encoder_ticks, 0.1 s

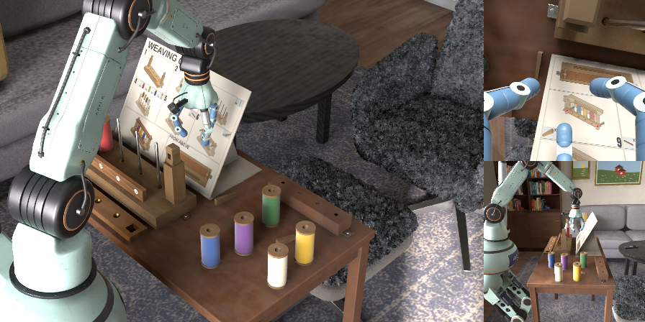R joints -20 26 97 -4 49 -49, 467 175 196, 0 0 -100, 32 95 0, 58, tips 0 -37 147, 32 19 146, -32 19 146. Torso joints 268. Base. Camera -518 -1058 1229, 55 60 -58, 74 -68 0
1819,2340,3156,2008,2606,1488,58,0,-37,147,32,19,146,-32,19,146,268,0,0,2048

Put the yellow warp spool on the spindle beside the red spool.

1887,2322,3192,2020,2584,1431,59,0,-37,147,32,19,146,-32,19,146,268,0,0,2048
